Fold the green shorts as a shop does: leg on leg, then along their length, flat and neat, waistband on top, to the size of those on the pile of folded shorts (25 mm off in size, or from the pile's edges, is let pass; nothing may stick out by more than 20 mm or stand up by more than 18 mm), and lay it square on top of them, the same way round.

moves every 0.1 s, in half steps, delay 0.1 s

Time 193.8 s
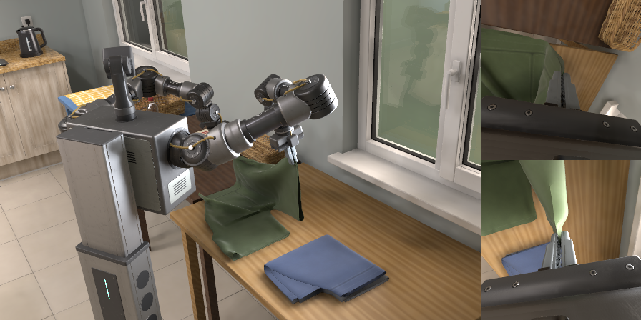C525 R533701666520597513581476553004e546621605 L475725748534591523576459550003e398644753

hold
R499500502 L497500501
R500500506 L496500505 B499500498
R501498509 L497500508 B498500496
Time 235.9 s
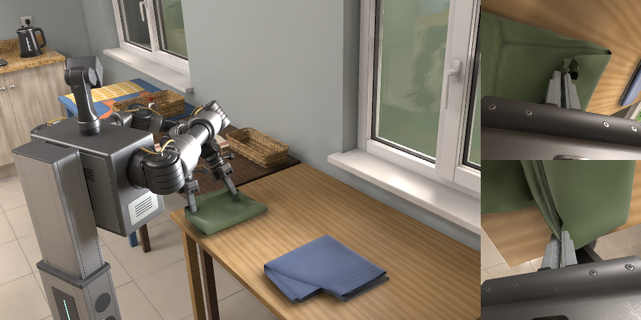C525 R436759691513597480553476419005e465657672 L477758716543584466546447429004e389673727

R497504503498500499500 L499504504498500499500
R495510507496500499500 L495508507496500499500
R493514508 L495512509494500498500
R492516510497500497500 L493514512494502498500
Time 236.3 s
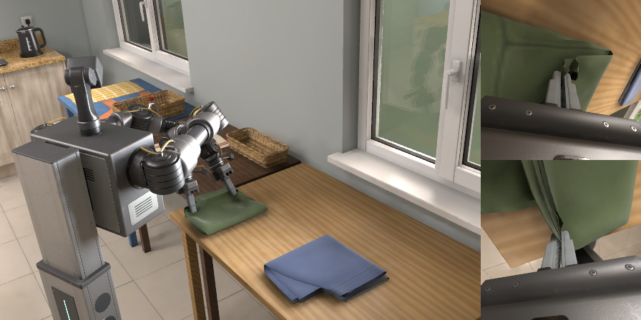C525 R436760692514597478553474419005e463659672 L476759717544583464546445430004e388675728

R491516512497500497500 L493516512494502498500
R491516512496500499500 L492516510494502498500
R494514511496500499500 L494514511494500498500
R493512508 L494510511
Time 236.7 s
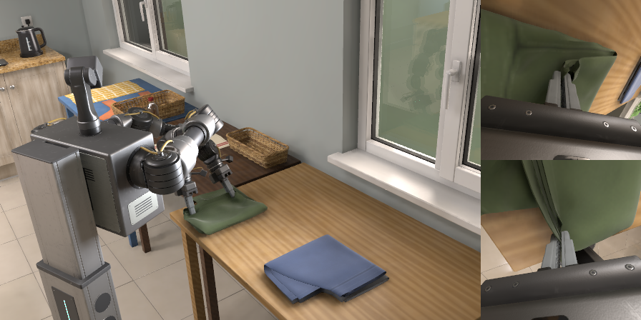C525 R434763694515596476552472420005e459661674 L475762719544581461545443431004e388677727

R496508505499500497500 L495506507498500499500
R497504501
hold
hold
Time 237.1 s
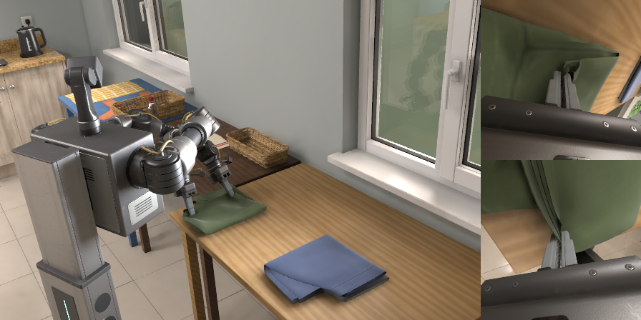C525 R434765695516596476552471420005e456663674 L474763721545580460544441432004e387679727

hold
R500500500499500502513 L500500500500500500514
hold
R500500500500500500500
hold
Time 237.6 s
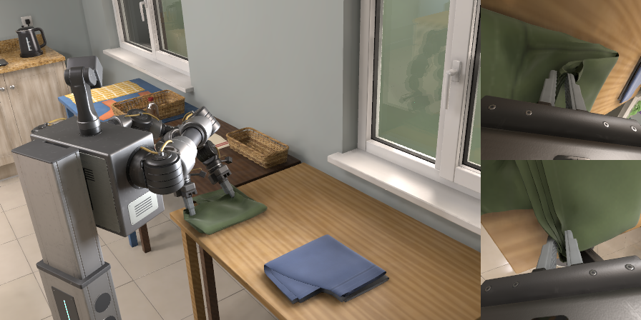C525 R434765695516596475552471420018e456663674 L474763721545580460544442432018e387679727

hold
hold
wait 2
R493498508502500501500 L495500507
R487498517505500504500 L489498517
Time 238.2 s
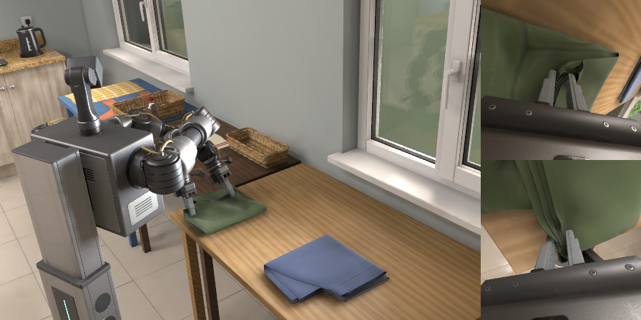C525 R434765695516596476552471420018e456663674 L474763721545580460544442432018e387679727

R482498525509500505500 L484496526
R481496529511500506500 L481492529
R484492526511500506500 L482490525
R489488519510500508500 L485486522502500501500
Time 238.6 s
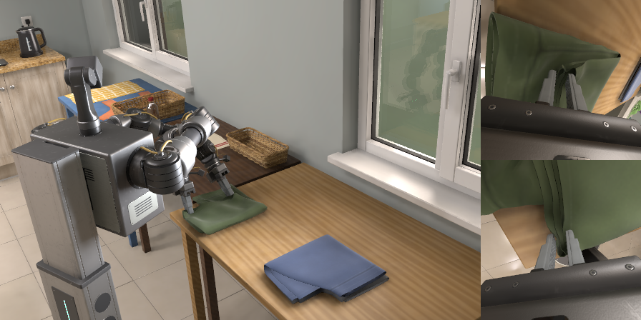C525 R431764699513597480553476419018e455663674 L471762725545580460544441432018e386678729

R493480514508500507500 L487480517504500501500
R496472511509500505500 L490472516505500504500
R497462509509500505500 L491464514505500504500
R497458508509500505500 L492460510505500504500
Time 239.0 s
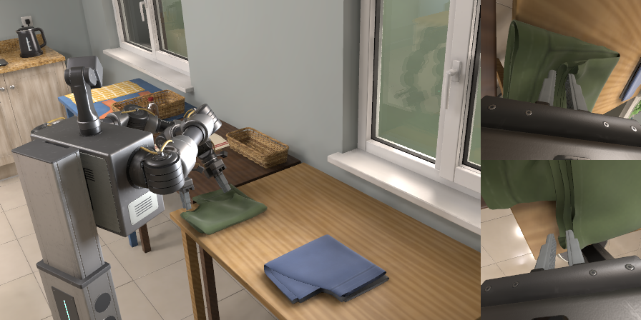C525 R429761702509599486554483417018e458660674 L469759729544581462545443431018e383675732

R496460505507500505500 L493462506505500504500
R499466504505500504500 L497468503
R498480499 L497480501502500501500
R500492500
